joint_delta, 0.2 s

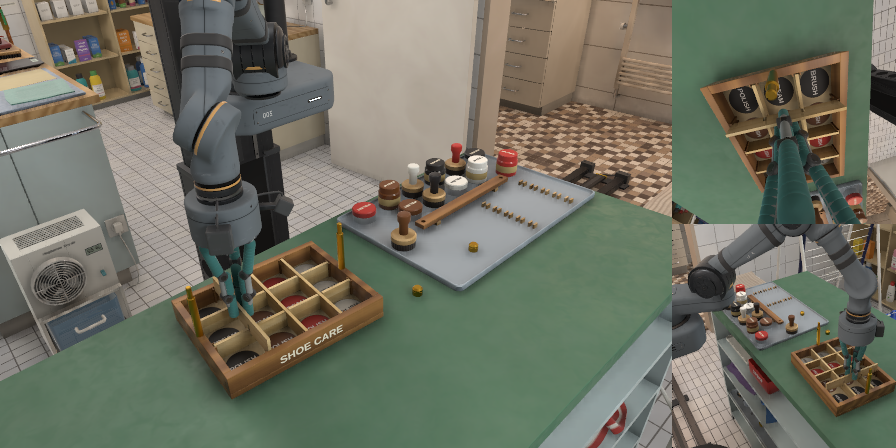R joints 22 20 46 99 -10 40 13, 500 -328 59, 1 -1 -100, -91 -41 -1, 10. Torso joints 821. Base. Camera 1102 -609 602, -66 53 -53, 65 76 -5

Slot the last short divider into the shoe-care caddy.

R498502518499505480505498 B500500500
